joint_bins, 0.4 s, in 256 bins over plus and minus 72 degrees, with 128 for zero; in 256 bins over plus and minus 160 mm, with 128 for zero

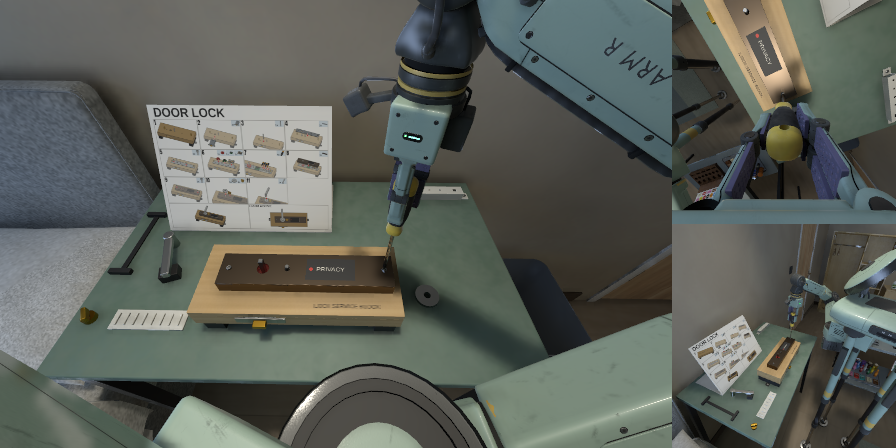R joints 60 111 -47 121 -47 111 -10, 509 46 282, 0 0 -100, 100 -5 0, 31. Torso joints 606. Base. Head 22 48. Camera 229 29 534, 62 25 -74, 37 -93 0

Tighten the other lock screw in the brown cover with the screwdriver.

127 128 128 128 128 128 42 0 127 128 128 128 128 128
